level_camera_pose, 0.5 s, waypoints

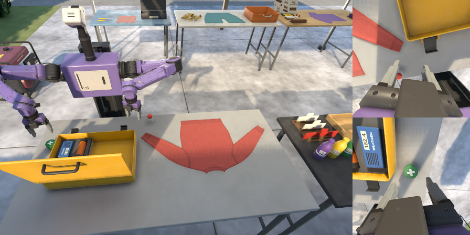R -739 860 735, 0 100 0, -93 0 -36, 77. L -235 837 861, 0 100 0, -96 0 29, 62. Base. Camera 999, 2 70 71, 100 -3 0
R315715434500600500407500464077 L441709465500600500404500529062 B500500500

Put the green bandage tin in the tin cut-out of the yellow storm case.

R315742434500600500407500464074
